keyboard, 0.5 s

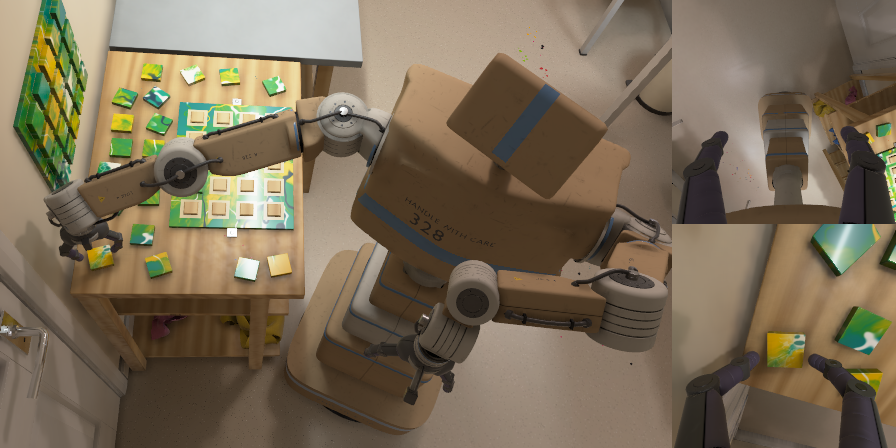R -359 1288 530, 0 100 0, 94 0 33, 56, tips 0 -37 146, 0 36 147. L 269 1033 234, 0 100 0, -92 0 38, 126, tips 0 75 146, 0 -74 147. Base. Camera 1328, 12 89 44, 99 -14 0

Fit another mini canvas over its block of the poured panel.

R> d1 f15
